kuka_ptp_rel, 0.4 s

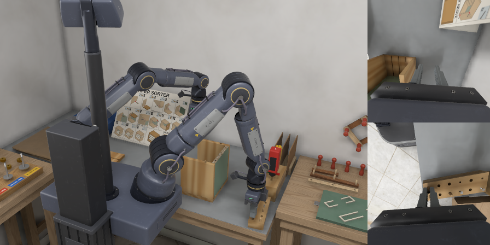R joints 51 26 -10 119 -18 19 -134, 228 -487 60, 0 -1 -100, 100 0 0, 6. L joints -46 71 -32 49 13 75 117, 555 -106 210, 0 2 -100, 100 1 0, 30. Torso joints 581. Base. Camera -960 -765 1019, 81 39 -43, 43 -90 0

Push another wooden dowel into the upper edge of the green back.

R: PTP_REL {A1 -11.39, A2 -12.14, A3 -1.34, A4 4.83, A5 -3.46, A6 9.81, A7 10.48}
R: GRIP(0.2)
L: PTP_REL {A1 0.02, A2 0.04, A3 0.00, A4 -0.08, A5 0.00, A6 0.05, A7 0.01}
